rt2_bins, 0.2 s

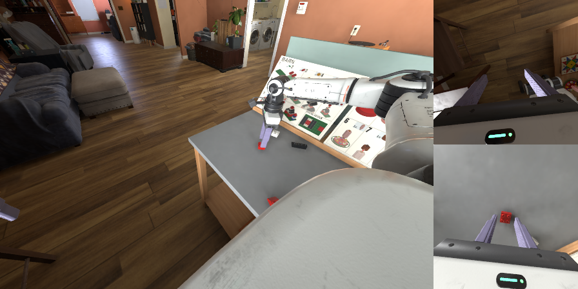R 419 -537 44, 0 0 -100, 71 -70 0, 49. L 536 299 165, 0 0 -100, -12 -99 0, 106. Base. Head -37 44. Camera 136 -50 514, 58 -44 -69, -60 -80 0

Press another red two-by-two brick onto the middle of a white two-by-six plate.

0 127 129 118 128 128 122 156 128 128 128 128 128 128 44 128 128 128 128 128
